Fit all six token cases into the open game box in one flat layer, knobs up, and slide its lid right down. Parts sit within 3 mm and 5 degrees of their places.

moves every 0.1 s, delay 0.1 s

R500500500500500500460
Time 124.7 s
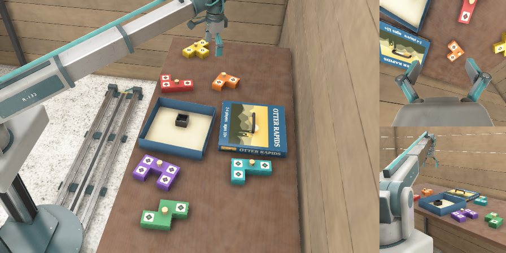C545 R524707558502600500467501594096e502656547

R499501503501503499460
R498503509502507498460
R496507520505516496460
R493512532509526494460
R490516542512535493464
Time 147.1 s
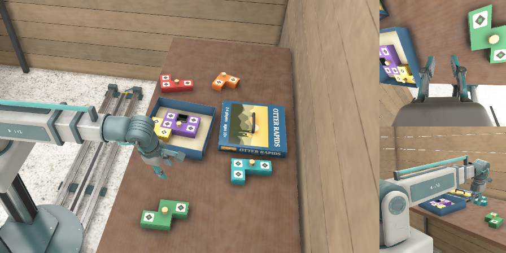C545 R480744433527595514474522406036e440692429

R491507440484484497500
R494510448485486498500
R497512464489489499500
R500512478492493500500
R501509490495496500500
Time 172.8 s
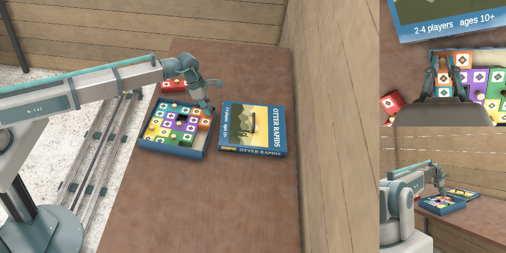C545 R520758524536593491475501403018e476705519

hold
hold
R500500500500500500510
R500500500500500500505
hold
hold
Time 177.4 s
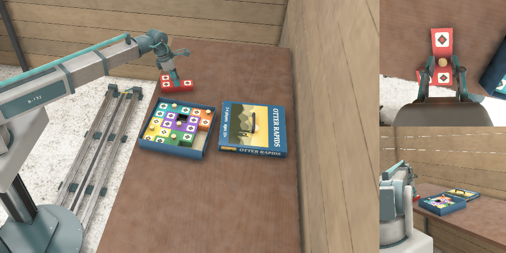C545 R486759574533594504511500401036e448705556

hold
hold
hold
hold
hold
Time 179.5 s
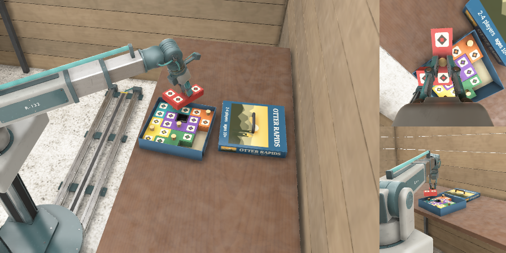C545 R500739527523594525572501431018e465688502

R516500435499477500500
R516501435500477500500
R516502436500477500500
R515505442500479500500
R512507450499481500500
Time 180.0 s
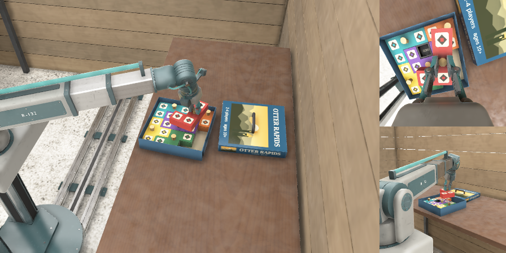C545 R507739503515594530590500456018e474688482

R509509464499486500500
R505509478499491500500
R502507490500495500500
R501504496
hold
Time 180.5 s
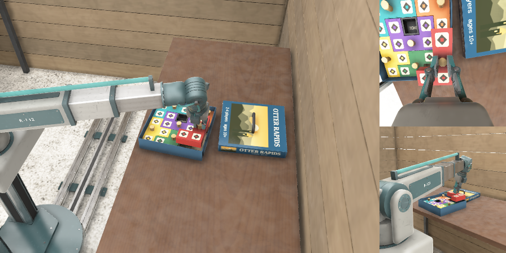C545 R511743489508594532597500474018e481691468

hold
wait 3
R500502500
R500506500
R500511500500500501500
R500516500
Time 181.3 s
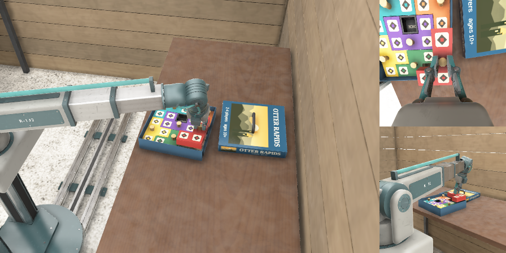C545 R511744488508594532597500475018e481692468

R500519500
R500521500
R500521500
R500520500
R500518500
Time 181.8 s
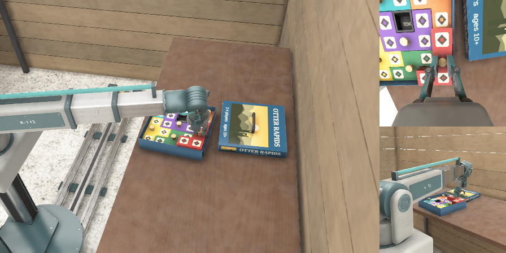C545 R511752489508594533597501475018e482700468

R500515500
R500511500
R500507500
R500504500
hold
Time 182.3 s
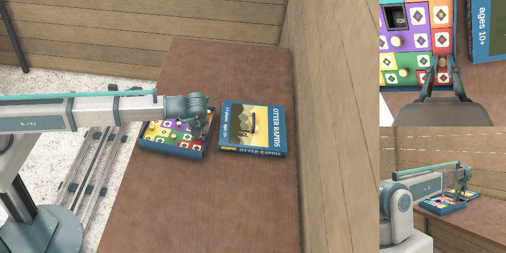C545 R511758489508594532597501475018e482704468

hold
R500501500500500500510
R500501500500500500505
hold
R500500500
hold
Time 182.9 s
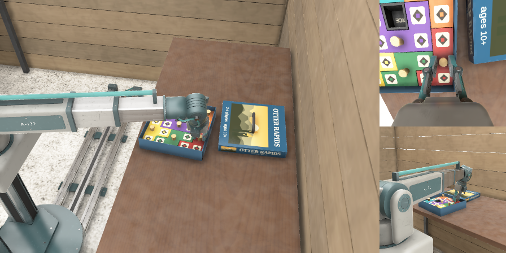C545 R511758489508594532597501475025e482704468

hold
hold
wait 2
R500494500
R500486500
R502475500499500498500
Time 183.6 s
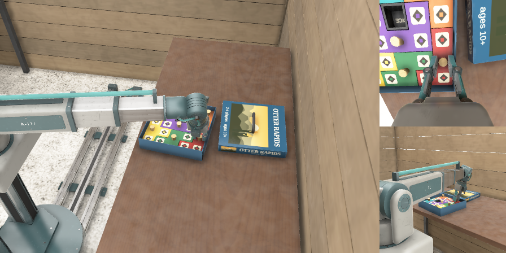C545 R511756489508594532597501475023e482703468

R506466502499499496500
R519462507498498493500
R534464513497497490509
R549474518496497489500
R557486521494497488500
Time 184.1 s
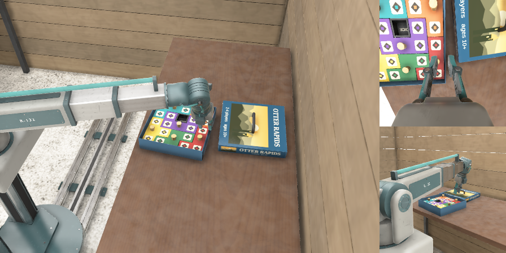C545 R518744491515594530597492477025e483693471

R561494522493498489500
R562499522492498489500
R562501522491498490500
R560502522490497491500
R555503520490498492500
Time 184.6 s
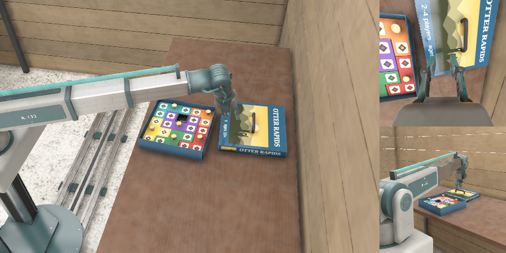C545 R545742502530593520595473483032e504690486

R547505517491498493500
R533506512493499495500
R521507508
R510505504
R504503501499500499500
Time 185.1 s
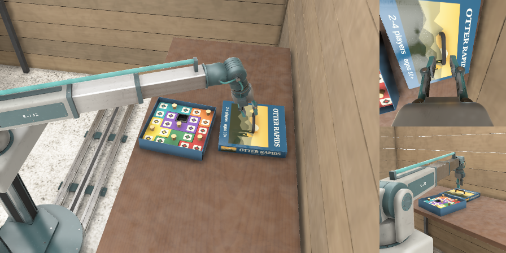C545 R559744507535593512593466488032e515692495

hold
hold
hold
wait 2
R503508501
R507517501
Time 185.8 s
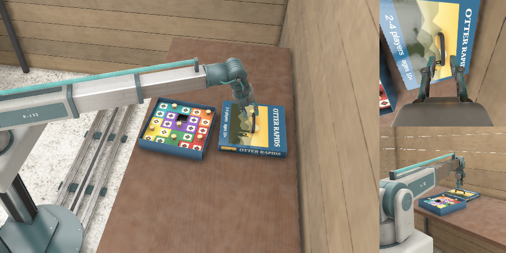C545 R559744507536593512593465488032e515693496

R511526503
R513529503
R510525503
R507519502
hold
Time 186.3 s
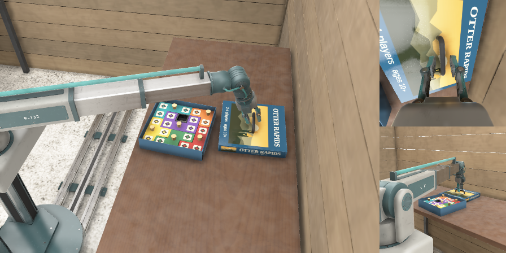C545 R563754509536593512593465488032e518701497

hold
R500501500
R500501500500500500468
hold
R500500500
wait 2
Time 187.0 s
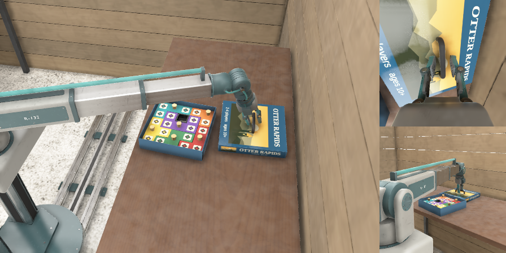C545 R564756509536593512593465488030e519703497

hold
hold
hold
hold
hold
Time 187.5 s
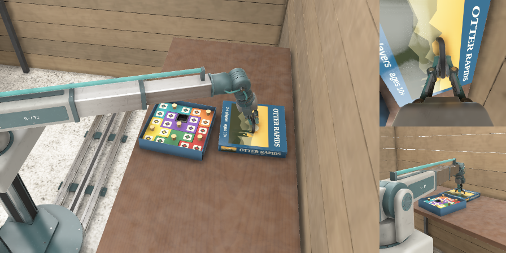C545 R564756509536593512593465488011e519703497

R500493500
R500485500
R499469500
R495456500500501500500
R483450500500502500500
R468454500500503500500
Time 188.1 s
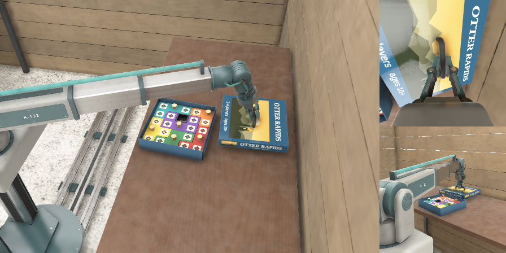C545 R563744509536593511593465487011e518692497

R452469500500503500500
R441484500500503500500
R435496500
R433499500500502500500
R433499499500503500500
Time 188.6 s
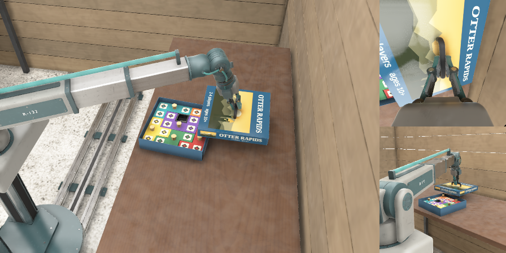C545 R539736508536593510592465483011e494686497

R433499499500503500500
R433500499500503500500
R433501500500503500500
R433501500
R434502499500503501500
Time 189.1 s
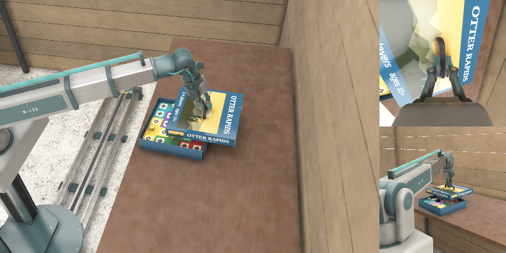C545 R514736507537592508591465480011e472686496

R440505499
R448507500500502501500
R464509500
R478509500500501500500
R490507500
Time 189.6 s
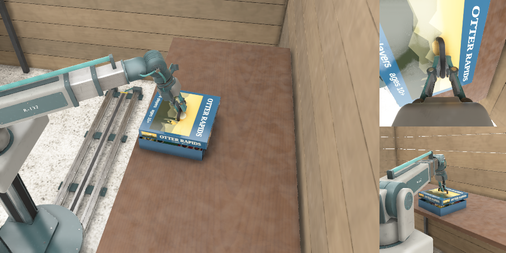C545 R491739506537593507591465477011e447689495

R496504500
hold
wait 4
R500502500
R500506500
R500511500
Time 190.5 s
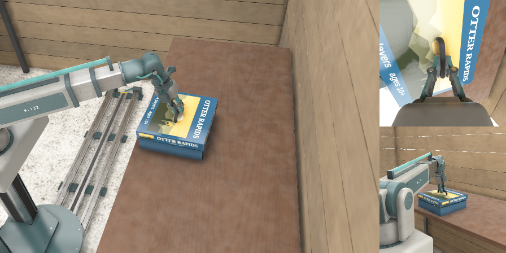C545 R491741506537593507591465477011e446690495

R499514500
R499516500
R499517500
R500516500
R500514500
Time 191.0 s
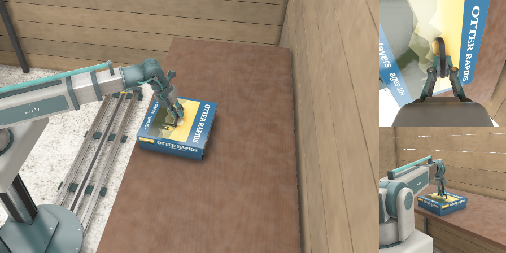C545 R490746506537593507591465477011e446695495

R500511500
R500507500
R500503500
hold
hold
R500501500500501500522
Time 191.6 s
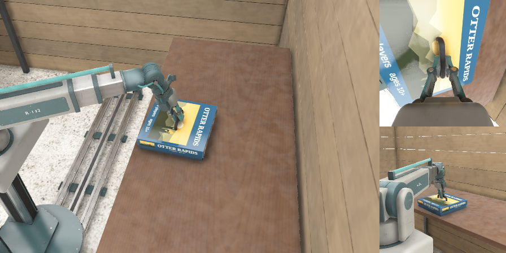C545 R490750506537593507591465477011e446698494

hold
hold
R500500500500500500500
hold
hold
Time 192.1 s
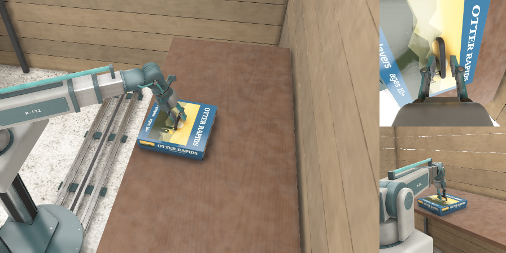C545 R490750506537593507591465476033e446699495

R499497500
R498492500
R495482500500500500525
R492470499
R488460498
R487455498
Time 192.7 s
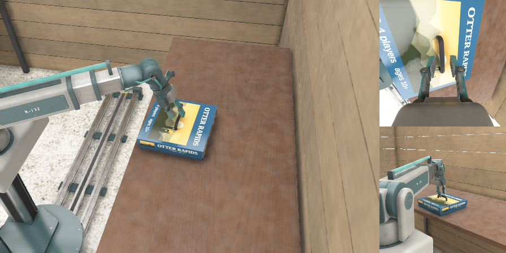C545 R488742506537593507591465476039e443692494

R487456498
R489462498
R492471498
R495481499
R497489500
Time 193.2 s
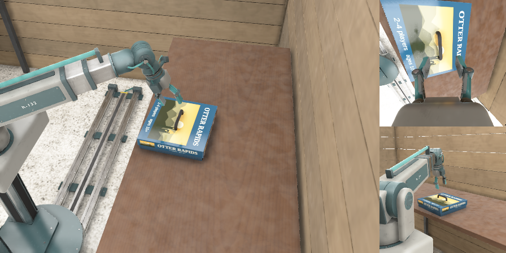C545 R484727505537593507591465476058e439679493

hold
hold
hold
hold
hold
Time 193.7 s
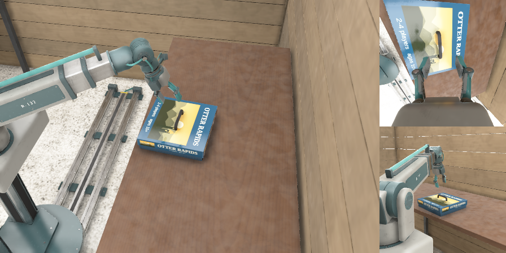C545 R483725505537593507591465476058e439678493

hold
hold
hold
hold
hold
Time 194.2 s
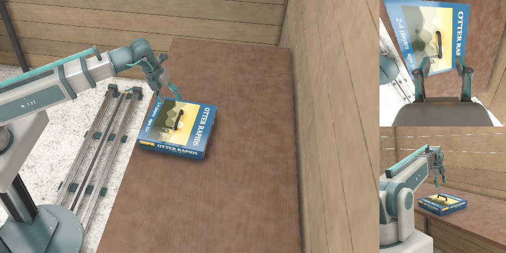C545 R483726505537593507591465476058e439678493

done
